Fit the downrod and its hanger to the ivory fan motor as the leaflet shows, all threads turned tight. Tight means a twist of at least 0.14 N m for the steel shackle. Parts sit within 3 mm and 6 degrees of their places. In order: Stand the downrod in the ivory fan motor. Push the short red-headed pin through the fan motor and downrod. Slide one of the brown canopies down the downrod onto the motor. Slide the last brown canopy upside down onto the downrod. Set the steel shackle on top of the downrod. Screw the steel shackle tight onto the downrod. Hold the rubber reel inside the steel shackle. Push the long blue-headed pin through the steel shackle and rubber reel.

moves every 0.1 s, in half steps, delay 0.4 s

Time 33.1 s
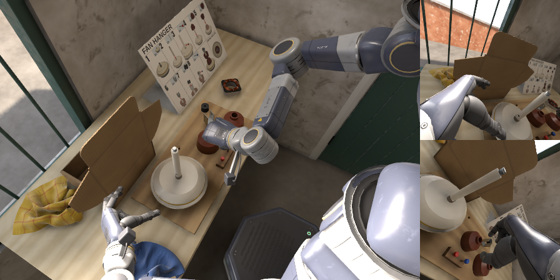C558 R512687364513587548407494537023t515520625i515574626m506543574r490540566l479539560e560634402 L457675311540554574588500453096t515512623i523394624m506394625r490460566l478461560e536658252

R504528499
hold
hold
hold
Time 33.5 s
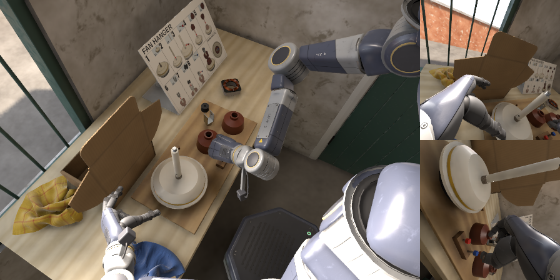C558 R516701366515578561403500524023t515520625i515574626m506543574r490540566l479539560e560636399 L457675311540555574588500453096t515512623i523394624m506394625r490460566l478461560e536658252

R501512502t500506500i500493500
R501528502500498500500
R502532499t500506500i500492500
R502528499t500506500i501492500
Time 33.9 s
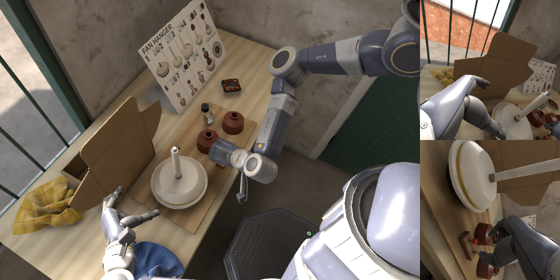C558 R516705366515578561403500524023t515520625i515574626m506543574r490540566l479539560e560637398 L457675311540554574588500453096t515512623i523394624m506394625r490460566l478461560e536658252

R503526501t500505500i501493500
R503524501t500505499i501492499
Rt500506499i501493499
R503504501t500505500i501494500
